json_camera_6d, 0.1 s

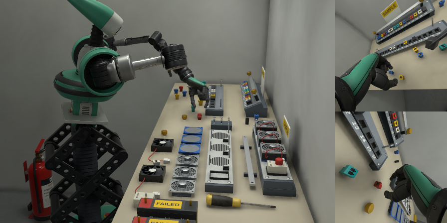R 155 -29 1972, -3 96 -26, 100 1 -7, 22, tips 15 21 124, 15 73 126, 7 43 74, -10 40 66, -21 39 60. L 41 -203 2236, 1 95 31, -98 8 -21, 20, tips 15 -23 124, 15 -72 125, 7 -44 74, -10 -40 66, -21 -39 60. Base. Camera 1509, -1 -95 -31
{"right": {"position": [0.155, -0.029, 1.972], "rotation": [0.066, 0.263, 0.963, 0.997, 0.010, -0.071], "gripper": 0.022, "thumb": [0.015, 0.021, 0.124], "index": [0.015, 0.073, 0.126], "middle": [0.007, 0.043, 0.074], "ring": [-0.010, 0.040, 0.066], "little": [-0.021, 0.039, 0.060]}, "left": {"position": [0.041, -0.203, 2.236], "rotation": [0.219, 0.304, -0.927, -0.976, 0.076, -0.205], "gripper": 0.020, "thumb": [0.015, -0.023, 0.124], "index": [0.015, -0.072, 0.125], "middle": [0.007, -0.044, 0.074], "ring": [-0.010, -0.040, 0.066], "little": [-0.021, -0.039, 0.060]}, "base": [0.000, 0.000, 0.000]}

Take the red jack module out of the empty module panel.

{"right": {"position": [0.154, -0.023, 1.973], "rotation": [0.064, 0.264, 0.963, 0.998, 0.011, -0.069], "gripper": 0.022, "thumb": [0.015, 0.020, 0.124], "index": [0.016, 0.073, 0.126], "middle": [0.007, 0.043, 0.074], "ring": [-0.010, 0.040, 0.066], "little": [-0.021, 0.039, 0.059]}, "left": {"position": [0.041, -0.203, 2.237], "rotation": [0.219, 0.304, -0.927, -0.976, 0.076, -0.206], "gripper": 0.020, "thumb": [0.015, -0.022, 0.124], "index": [0.014, -0.072, 0.125], "middle": [0.007, -0.044, 0.074], "ring": [-0.010, -0.040, 0.065], "little": [-0.021, -0.039, 0.060]}, "base": [0.000, 0.000, 0.000]}
